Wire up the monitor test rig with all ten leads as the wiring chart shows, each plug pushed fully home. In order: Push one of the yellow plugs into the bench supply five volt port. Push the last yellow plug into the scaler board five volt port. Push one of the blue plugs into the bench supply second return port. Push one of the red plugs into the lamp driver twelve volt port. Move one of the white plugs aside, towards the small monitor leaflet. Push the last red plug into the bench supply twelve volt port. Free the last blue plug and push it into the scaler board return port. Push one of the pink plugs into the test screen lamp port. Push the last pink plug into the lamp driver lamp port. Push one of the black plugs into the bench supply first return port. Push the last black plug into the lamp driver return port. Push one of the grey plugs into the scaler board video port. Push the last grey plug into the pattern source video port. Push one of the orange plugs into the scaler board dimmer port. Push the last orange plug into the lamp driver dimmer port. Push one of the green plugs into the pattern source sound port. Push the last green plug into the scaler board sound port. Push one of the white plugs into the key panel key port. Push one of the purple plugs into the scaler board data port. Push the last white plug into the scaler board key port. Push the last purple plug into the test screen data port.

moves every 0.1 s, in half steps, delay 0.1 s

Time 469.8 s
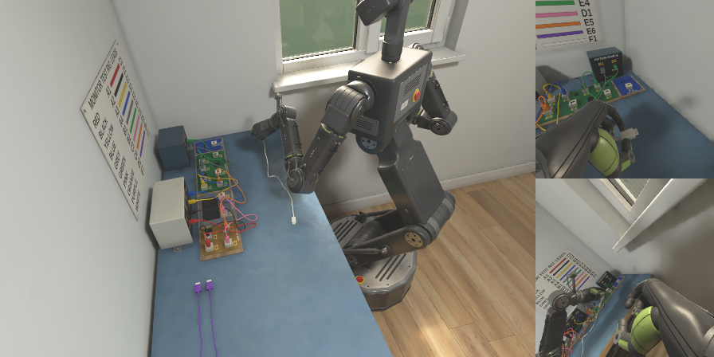C540 R563692585432509427427500568009t518530606i518564608m507544574r490540566l479539560e673695555 L477703567496585553600499509004t518467607i519441609m506455563r490457556l478458551e517697477

hold
L491504496500498500500
hold
hold
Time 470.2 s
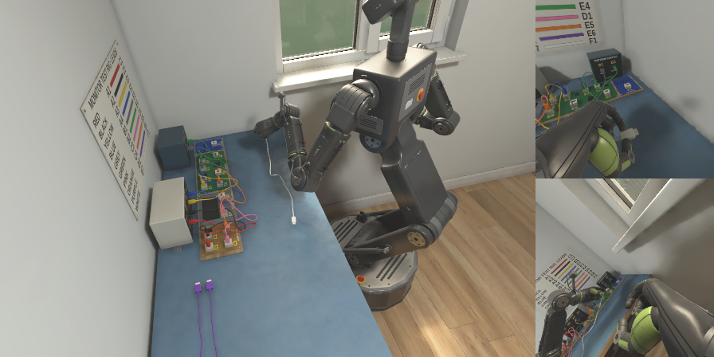C540 R566692585432509427427500568009t518530606i518564608m507544574r490540566l479539560e674695555 L480702567495585553600500510004t518467607i519441609m506455563r490457556l478458551e518697477

hold
hold
hold
hold
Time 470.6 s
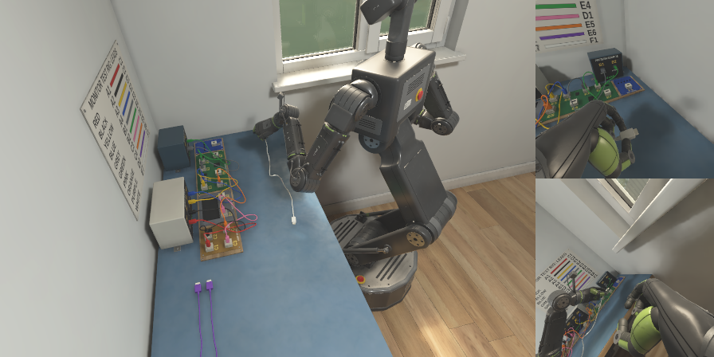C540 R565692585432509427427500568009t518530606i518564608m507544574r490540566l479539560e673695555 L479702567495585553599500510004t518467607i519441609m506455563r490457556l478458551e518697477

L476498513496506509500t502492496i501509495
L453496528489514519500t502489495i501511494
L439494538481522531500t502489494
L436492543474528540500t501486492i502514492
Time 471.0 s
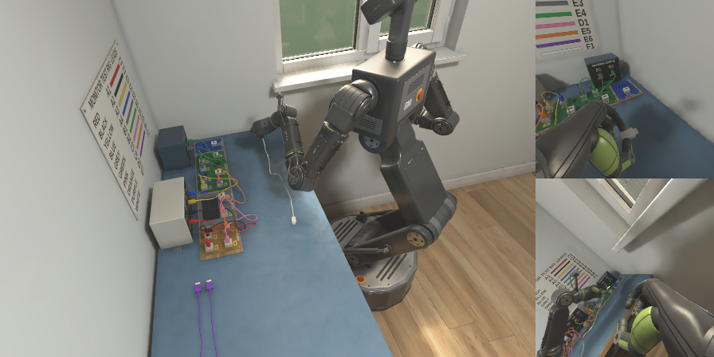C540 R565692585432509427427500568009t518530606i518564608m507544574r490540566l479539560e674695555 L474702570491586550600507505004t519467607i518441608m506455563r490457556l478458551e515696479

L435492540469532544500t501484491i503516491
L440492533467534543500t502482489i501518488e450460509
L444494527466534542500t504479488i497519486
L445494522464534541500t504478486i502521484
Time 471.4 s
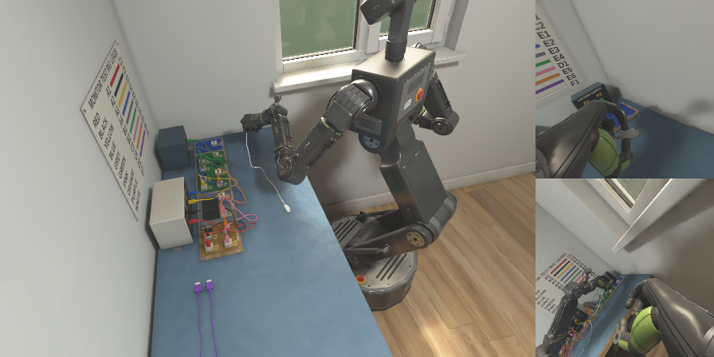C540 R565692585432509427427500568009t518530606i518564608m507544574r490540566l479539560e674695555 L460701578474590534591535478004t517467606i521441609m506455563r490457556l478458551e505689483

L446494521462536537500t503476485i505522484
L446494518459536534500t503476484
L446494513457534533500
L446494511455532532500
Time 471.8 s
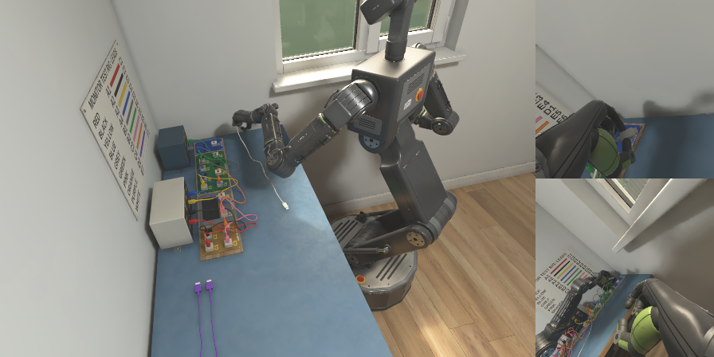C540 R565692585432509427427500568009t518530606i518564608m507544574r490540566l479539560e674695555 L447701582456588517569546445004t519467607i518441609m506455563r490457556l478458551e496680484

L444494509454532531500
L441496507452530527500
L436500504450528526500
L433506504449528523500e472450529
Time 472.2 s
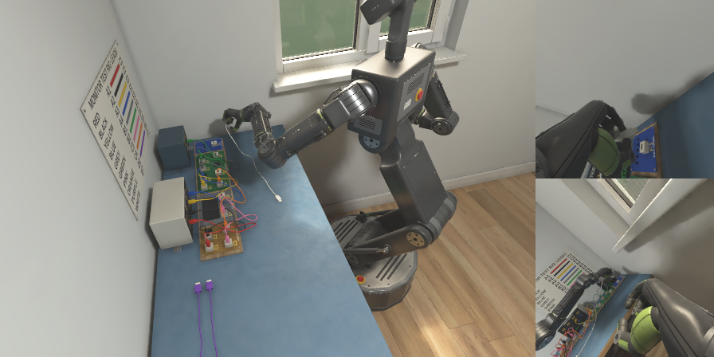C540 R565692585432509427427500568009t518530606i518564608m507544574r490540566l479539560e674695555 L434700583439579500544534417004t519467607i518441609m506455563r490457556l478458551e489671488

L430522502449526520500
L430538499453522518500
L448548497470514511500
L467546494489506505500
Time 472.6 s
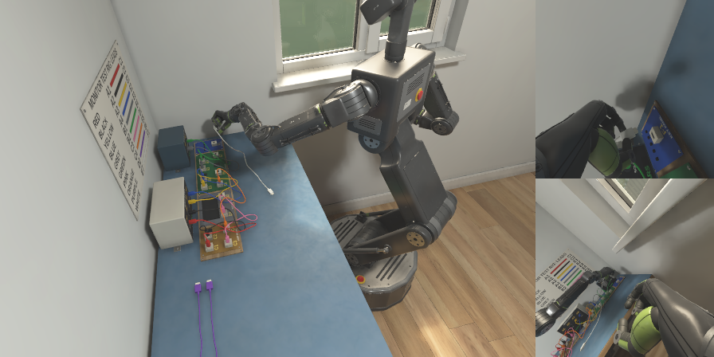C540 R565692585432509427427500568009t518530606i518564608m507544574r490540566l479539560e674695555 L418705583426565486523505403004t519467607i518441609m506455563r490457556l478458551e485663497

L486530495
L498510496499500502500t502478485i505521485
Lt501482489i504517489m500499499r499500499l500499499
L503498500500500500500t501486492i503513492m500499498r499499498
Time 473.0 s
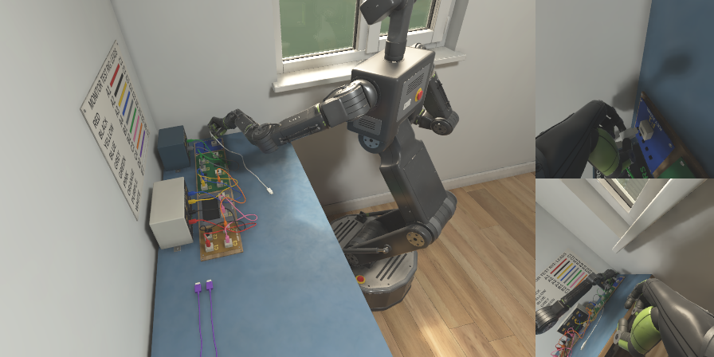C540 R565692585432509427427500568009t518530606i518564608m507544574r490540566l479539560e674695555 L413711583424563484521500402004t519467607i518441609m506455563r490457556l478458551e486664500

Lt500488493i502511493m500500499r499499499
L503498500499500502500
L506502499496500509500m500500501r500500501l500501501
L508506499493502517500
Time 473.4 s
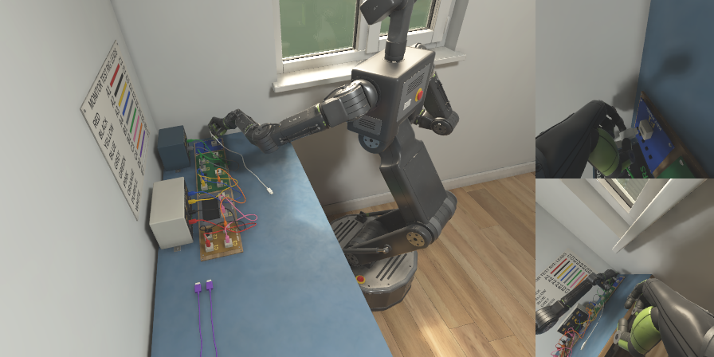C540 R565692585432509427427500568009t518530606i518564608m507544574r490540566l479539560e674695555 L413711583423562484521500402004t518467607i518441609m506455561r489456555l478457550e486664500

L508506499492502519500
L506504499494500515500
hold
L503498500
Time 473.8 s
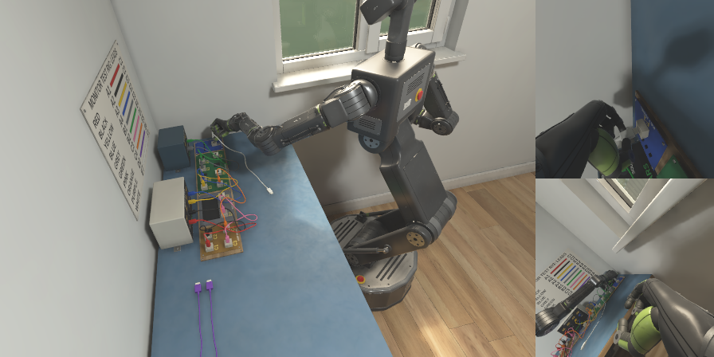C540 R565692585432509427427500568009t518530606i518564608m507544574r490540566l479539560e674695555 L414713582416551481520497402004t518467606i518441608m506454562r490456556l477458551e488667500

L503496500499500502500
hold
hold
hold
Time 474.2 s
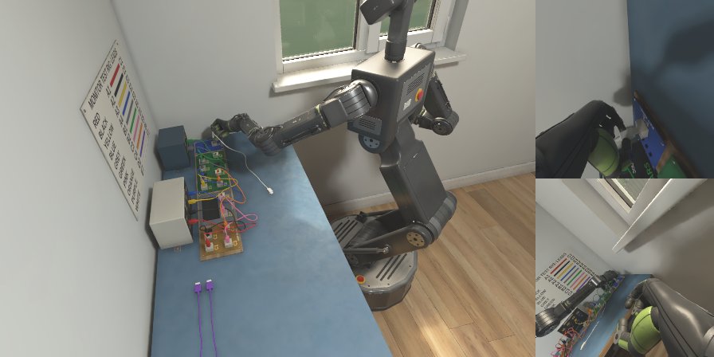C540 R565692585432509427427500568009t518530606i518564608m507544574r490540566l479539560e674695555 L414713582416551481520497402004t518467606i518441608m506454562r490456556l477458551e488667500

hold
L504498498
hold
L502496497
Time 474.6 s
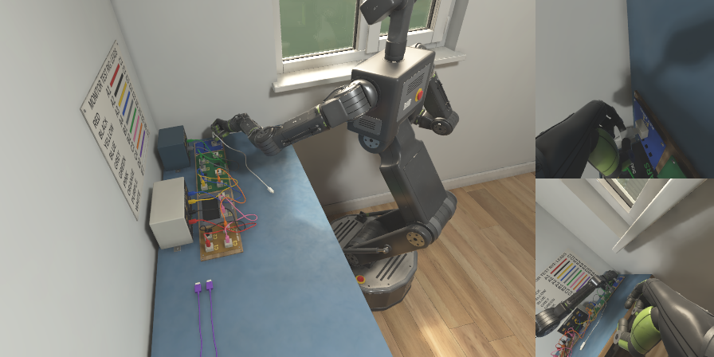C540 R565692585432509427427500568009t518530606i518564608m507544574r490540566l479539560e674695555 L415713582416551481520497402004t518467606i518441608m506454562r490456556l477458551e488667500

hold
Lt500489495l501500500
hold
hold
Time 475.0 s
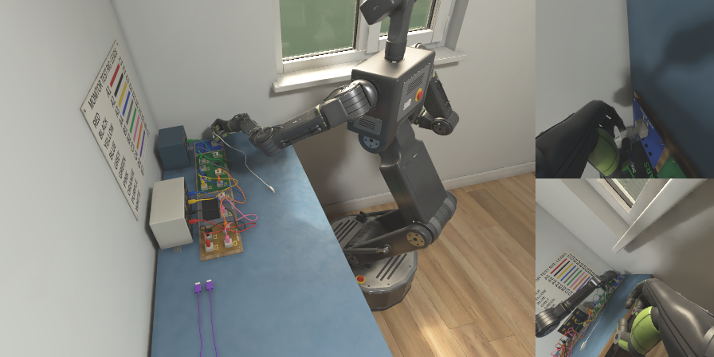C540 R565692585432509427427500568009t518530606i518564608m507544574r490540566l479539560e674695555 L415713582416551481520497402004t518467606i518441608m506454562r490456556l477458551e488667500

hold
L499500502
L495502504
L498502503
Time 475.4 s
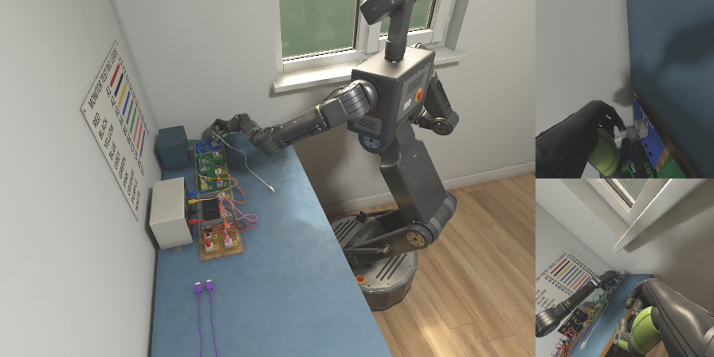C540 R565692585432509427427500568009t518530606i518564608m507544574r490540566l479539560e674695555 L414713582416551481520497402004t518467606i518441608m506454562r490456556l478458551e488667500

L502502501
L501502498
L501502498
L501504498
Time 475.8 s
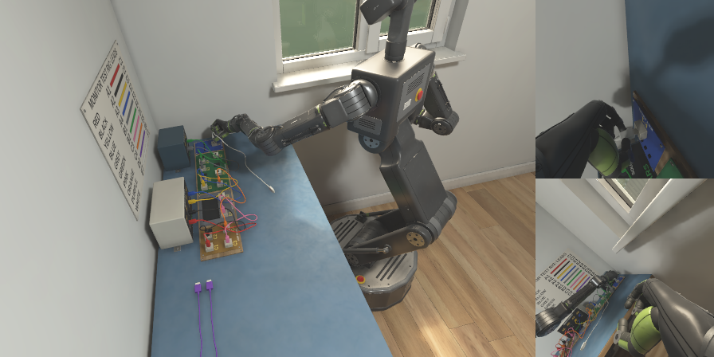C540 R565692585432509427427500568009t518530606i518564608m507544574r490540566l479539560e674695555 L414714583416551481520497402004t518467606i518441608m506454562r490456556l478458551e488668501

L502506501t501487494i503514492m500501501
Lt502485492i504516490
L501506498t502483490i504518488
L501506498t503481489i505520486
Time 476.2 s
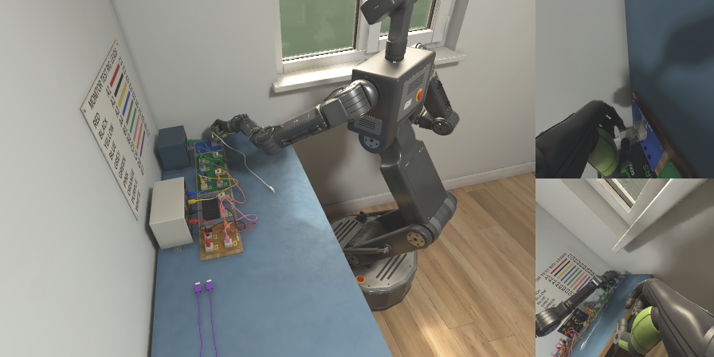C540 R565692585432509427427500568009t518530606i518564608m507544574r490540566l479539560e674695555 L414714583416551481520497402003t517466606i518441608m506455563r490456556l478458551e489668502

Lt503479487i505522484
Lt503478486
hold
Lt504478486
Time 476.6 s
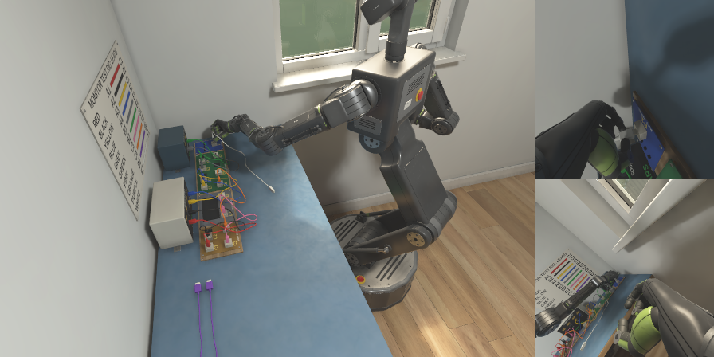C540 R565692585432509427427500568009t518530606i518564608m507544574r490540566l479539560e674695555 L414714583416551481520497402003t516466606i518441608m506455563r490456556l478458551e489668502

hold
hold
hold
hold
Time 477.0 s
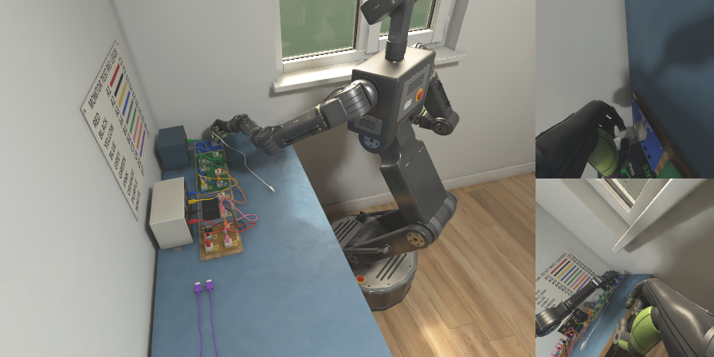C540 R565692585432509427427500568009t518530606i518564608m507544574r490540566l479539560e674695555 L414714583416551481520497402003t516466606i518441608m506455563r490456556l478458551e489668502

hold
L501500498
L500496500
L497492500
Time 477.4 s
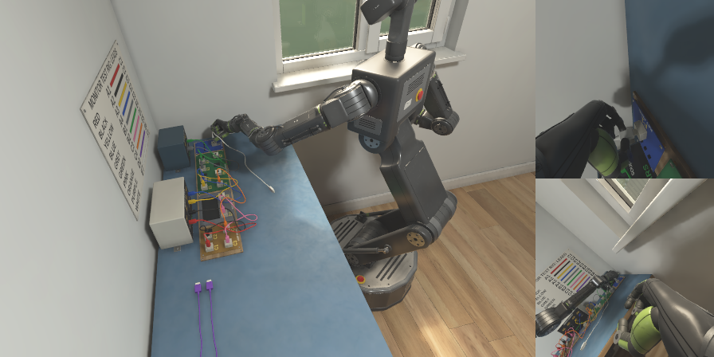C540 R565692585432509427427500568009t518530606i518564608m507544574r490540566l479539560e674695555 L414714583416551481520497402003t517466606i518441608m506455563r490456556l478458551e489668502

L497490500t504479488i505521485
Lt503484491i504518489m500499499r500500499
Lt502488494i503514492m500499498l500499499
Lt501490494i503512493
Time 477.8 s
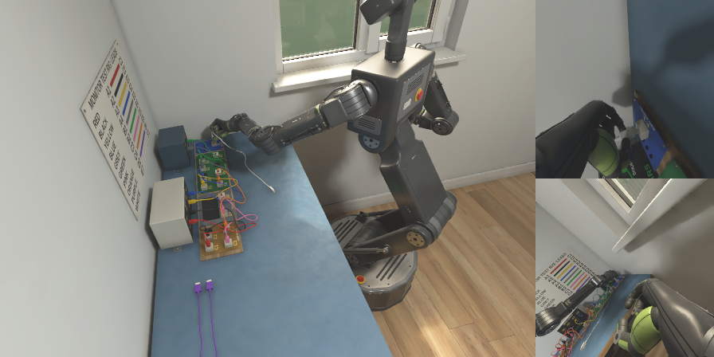C540 R565692585432509427427500568009t518530606i518564608m507544574r490540566l479539560e674695555 L413713583416551481520497402003t518466607i518441608m506455562r490456555l478458550e488667502

Lm500501500
L500498500m500500501l501500501
L501500498
L501502498
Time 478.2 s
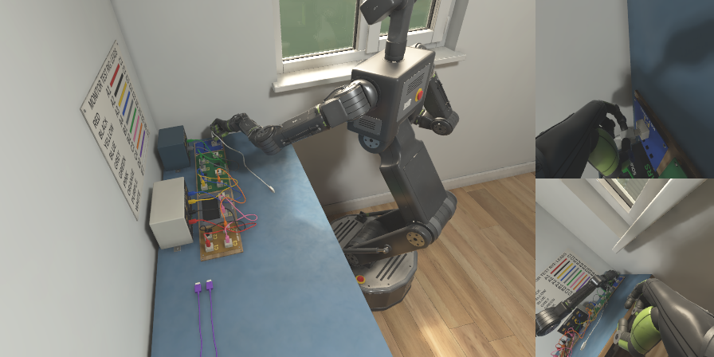C540 R565692585432509427427500568009t518530606i518564608m507544574r490540566l479539560e674695555 L413713583416551481520497402003t518467606i522441608m506455562r490456555l478457550e488667502

L502504497
L501504498
L501506498t502488494i498513492r500500501l500501500
L501508498t503486493i499515491
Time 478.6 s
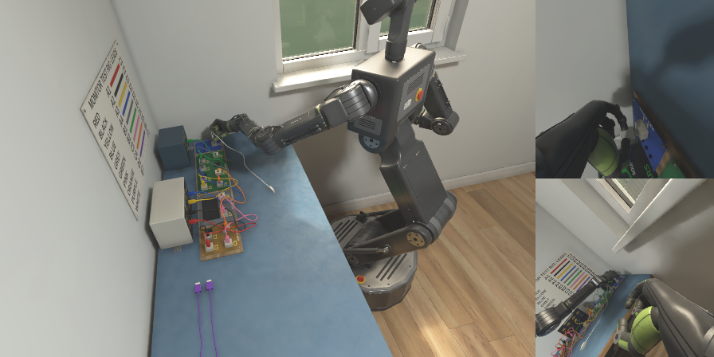C540 R565692585432509427427500568009t518530606i518564608m507544574r490540566l479539560e674695555 L413713583416551481520497402004t517466606i522441609m506454562r490456555l478458550e489668502

Lt504484491i501517489
Lt504481488i505519487
Lt504479487i505521486
L502506501t504477485i506522484
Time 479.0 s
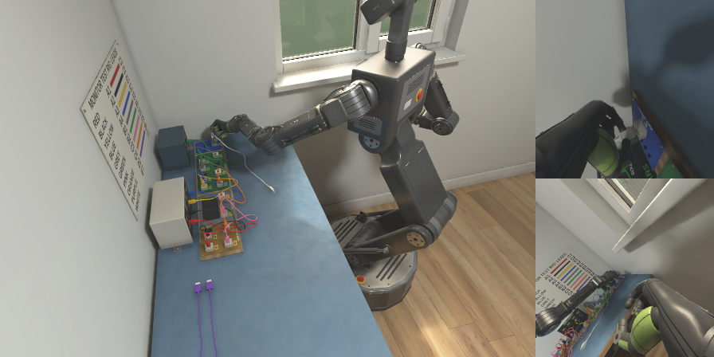C540 R565692585432509427427500568009t518530606i518564608m507544574r490540566l479539560e674695555 L413714583416551481520497402004t518467607i518441609m506454562r490456556l478458551e489668502

hold
Li505522484
hold
hold
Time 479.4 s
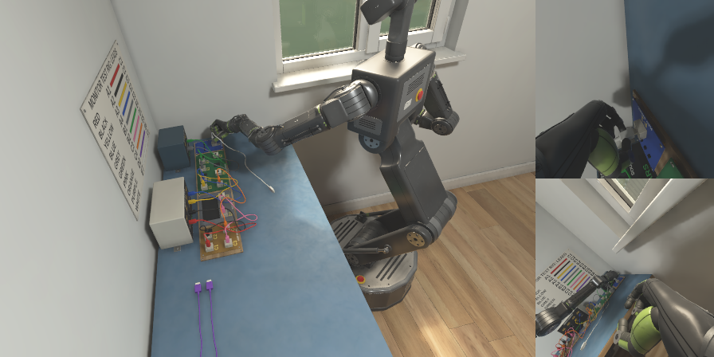C540 R565692585432509427427500568009t518530606i518564608m507544574r490540566l479539560e674695555 L413714583416551481520497402004t518467607i518441608m506454562r490456556l478458551e489668502

hold
L503506502
L504508501501500498500
L504512498503500500500
L504514498503500500500
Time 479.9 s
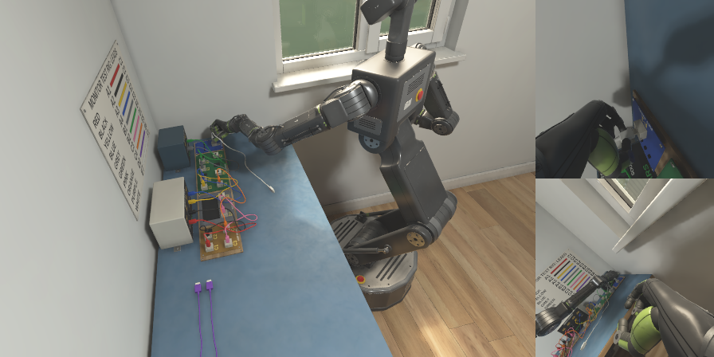C540 R565692585432509427427500568009t518530606i518564608m507544574r490540566l479539560e674695555 L413714583416551481520497402004t518467607i518441608m506454562r490456556l478458551e489668502

L504516501503500500500
hold
hold
hold
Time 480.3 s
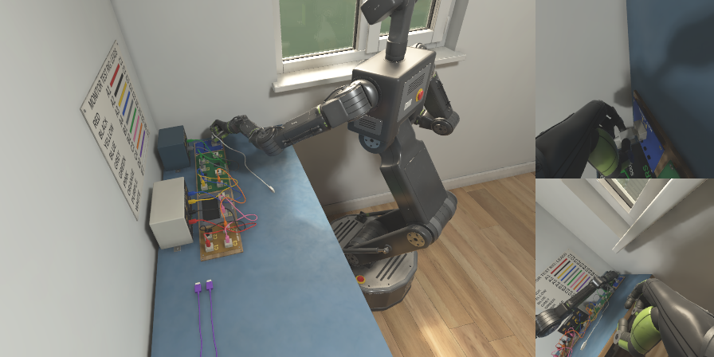C540 R565692585432509427427500568009t518530606i518564608m507544574r490540566l479539560e674695555 L413714583416551483520500402004t517467607i518441609m506454562r490456556l478458551e489668502

hold
L503510500
L503506500496500499500
L502504501494500498500
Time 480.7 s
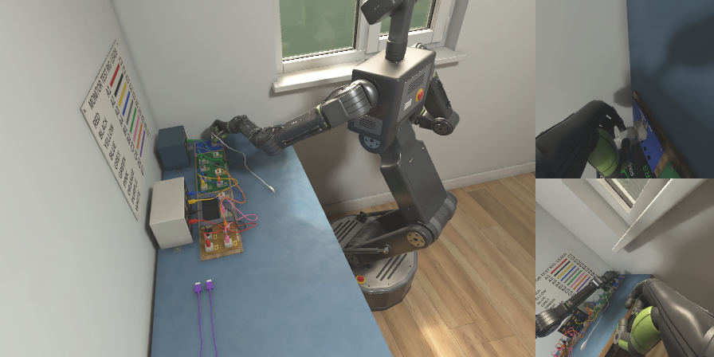C540 R565692585432509427427500568009t518530606i518564608m507544574r490540566l479539560e674695555 L413714583416551483520500402004t517467607i518441609m506454562r490456556l478458551e489668502

hold
L503508500
L503514500502500501500
hold
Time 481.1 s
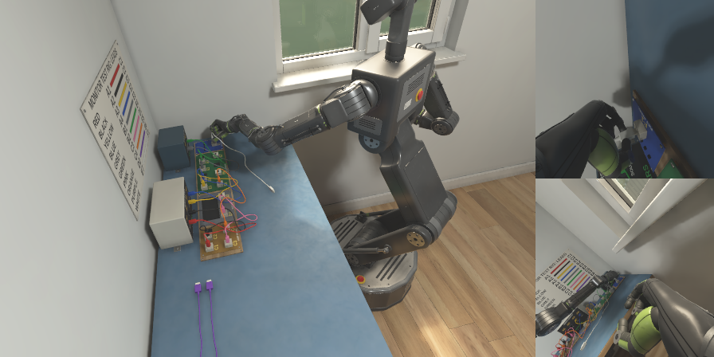C540 R565692585432509427427500568009t518530606i518564608m507544574r490540566l479539560e674695555 L413714583416551482520498402004t518467607i518441609m506454562r490456556l478458551e489668502

hold
hold
L504506501498500499500
L503498502497500498500
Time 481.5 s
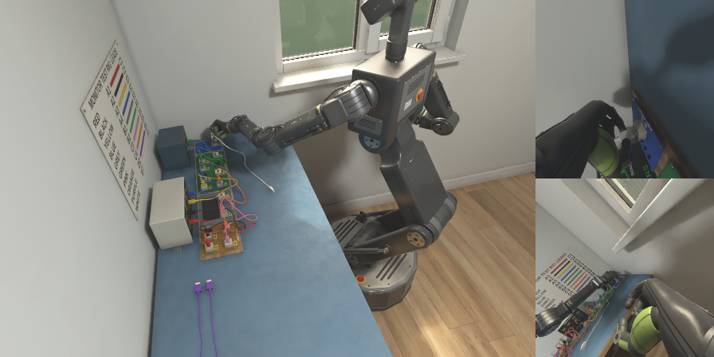C540 R565692585432509427427500568009t518530606i518564608m507544574r490540566l479539560e674695555 L413714583416550482520498402004t517467607i518441609m506454562r490456556l478458551e489668502

L506494502
L509492501
L507492500
Lt502478486i504520486
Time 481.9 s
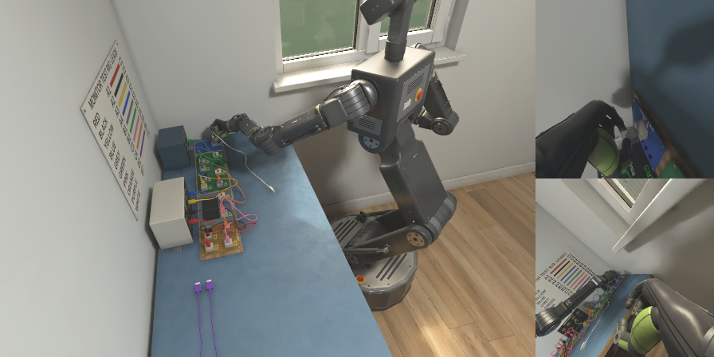C540 R565692585432509427427500568009t518530606i518564608m507544574r490540566l479539560e674695555 L414713583416551481520497402004t519467607i518441608m506454562r490456556l478458551e488667501

hold
Lt501483490i503516490m500500499r500500499l500499500
Lt500488493i502512493l500499499
L501498498i502511494
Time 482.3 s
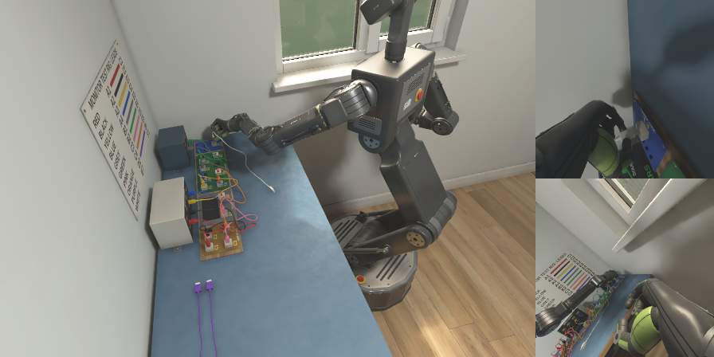C540 R565692585432509427427500568009t518530606i518564608m507544574r490540566l479539560e674695555 L414713583416551481520497402004t519467607i519441609m506454562r490456556l477458550e488668501

Lm500500501l501500500
L500498497
hold
hold
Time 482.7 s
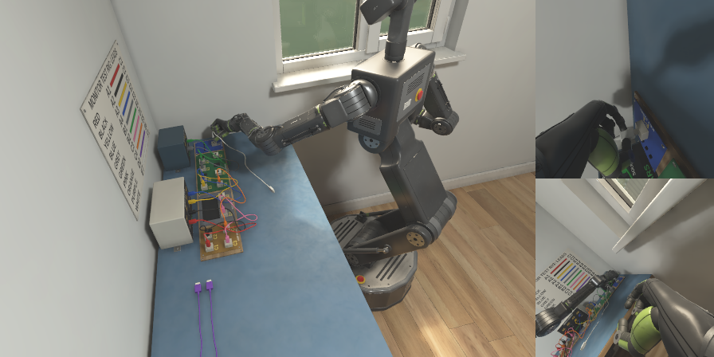C540 R565692585432509427427500568009t518530606i518564608m507544574r490540566l479539560e674695555 L414713583416551481520497402004t518467607i520441609m506454562r490456555l478458550e488668501

hold
L502496501
L500496503
hold
L502500501
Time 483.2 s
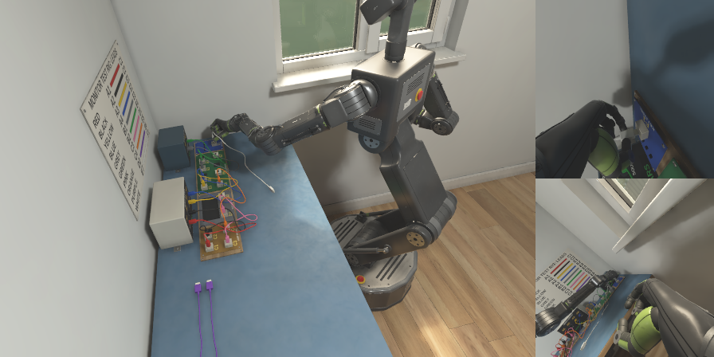C540 R565692585432509427427500568009t518530606i518564608m507544574r490540566l479539560e674695555 L414713583416551481520497402004t518467607i520441609m506454562r490456555l478458550e488667502

L503502500
L503504500
L503504500
L503506500t502487493i501513492r500500501
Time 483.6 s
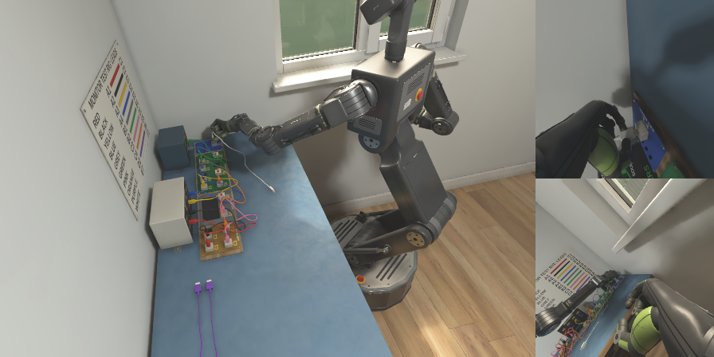C540 R565692585432509427427500568009t518530606i518564608m507544574r490540566l479539560e674695555 L414714583416551481520497402004t518467607i520441609m506454562r490456555l478458550e489668502

Lt503485492i501515491
Lt503483490i501517489
L501506498t504481489i501519487
Lt505479487i503521485
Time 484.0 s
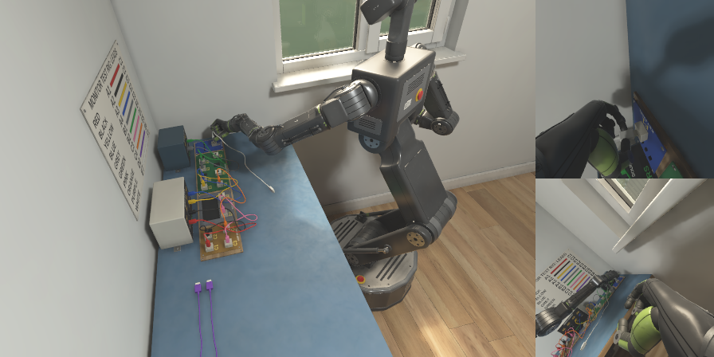C540 R565692585432509427427500568009t518530606i518564608m507544574r490540566l479539560e674695555 L414714583416551481520497402004t517467606i520441609m506454562r490456556l478458550e489668502

Lt504476485i505522484
hold
hold
L500498500
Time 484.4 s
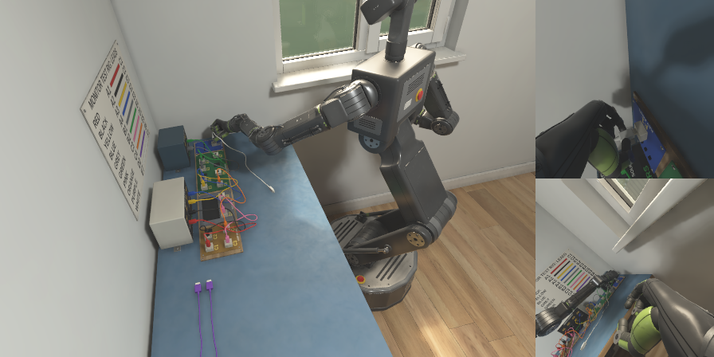C540 R565692585432509427427500568009t518530606i518564608m507544574r490540566l479539560e674695555 L414714583416551481520497402004t518467607i518441609m506454562r490456556l478458550e489668502

L500494500
L500492500
L500492497t503480487i504519487r500500499
L499494494t502484491i503515491m500500499r500500498
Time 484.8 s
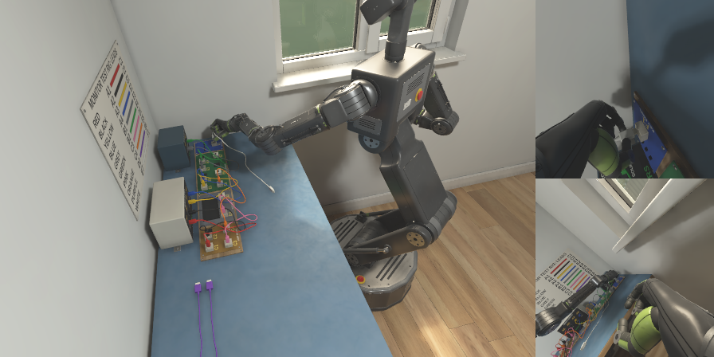C540 R565692586432509427427500568009t518530606i518564608m507544574r490540566l479539560e674695555 L413713583416551481520497402004t518467607i518441609m506454562r490456556l478458550e489667502

L499496494t501489494i502511494
Lr499500500
hold
hold
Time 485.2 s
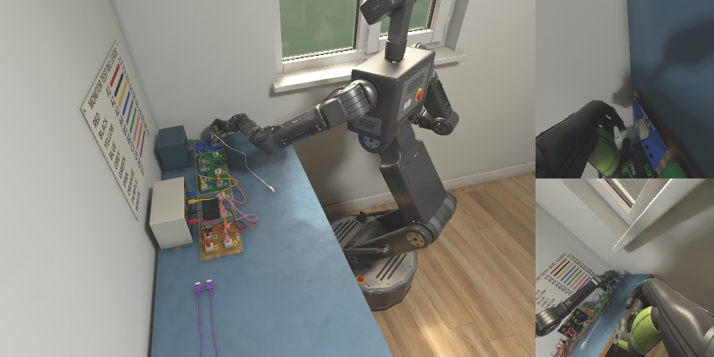C540 R565692585432509427427500568009t518530606i518564608m507544574r490540566l479539560e674695555 L413713583416551481520497402004t519467607i518441609m506454562r490456555l478458550e488667502

L502500497
L502502497e497496500
L502502497
L501502498
